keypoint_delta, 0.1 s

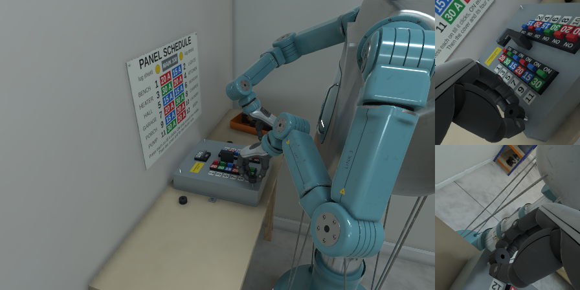R 164 536 910, 0 100 0, 94 0 -35, 18, tips 16 28 124, 24 62 126, 7 61 125. L 90 536 710, 0 100 0, 84 0 -54, 18, tips 15 -29 124, 24 -62 126, 6 -63 125. Base. Camera 631, -2 51 86, 100 3 0

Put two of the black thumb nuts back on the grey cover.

R500503499513500495485500506t501514497i499493497m500495498 L501502501488501507513500492t501486496i499508498m500506498 B500500500
